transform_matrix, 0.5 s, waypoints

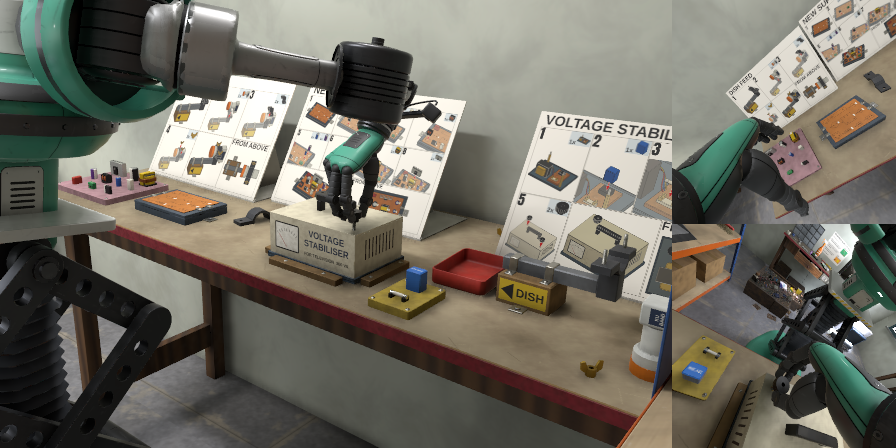R 462 -235 842, 0 0 -100, -99 13 0, 18, tips 15 30 124, 24 62 125, 6 64 125, -10 43 56, -22 41 51. L 389 452 981, 0 0 -100, -100 0 0, 96, tips 15 12 123, 21 -106 124, 4 -106 125, -13 -107 122, -28 -104 102. Base. Camera -419 -915 1192, 73 60 -32, 64 -77 1
right matrix: -0.133 -0.991 -0.002 0.462 -0.991 0.133 -0.005 -0.235 0.005 0.001 -1.000 0.842; gripper: 0.018; thumb: 0.015 0.030 0.124; index: 0.024 0.062 0.125; middle: 0.006 0.064 0.125; ring: -0.010 0.043 0.056; little: -0.022 0.041 0.051
left matrix: -0.001 -1.000 -0.001 0.389 -1.000 0.001 -0.001 0.452 0.001 0.001 -1.000 0.981; gripper: 0.096; thumb: 0.015 0.012 0.123; index: 0.021 -0.106 0.124; middle: 0.004 -0.106 0.125; ring: -0.013 -0.107 0.122; little: -0.028 -0.104 0.102
base: 0.000 0.000 0.000

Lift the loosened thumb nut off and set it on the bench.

right matrix: -0.684 -0.730 -0.004 0.478 -0.730 0.684 -0.008 -0.248 0.008 -0.002 -1.000 0.862; gripper: 0.003; thumb: 0.017 0.044 0.120; index: 0.023 0.056 0.123; middle: 0.006 0.057 0.122; ring: -0.010 0.042 0.056; little: -0.022 0.042 0.051
left matrix: 0.000 -1.000 0.000 0.389 -1.000 0.000 -0.001 0.452 0.001 0.000 -1.000 0.981
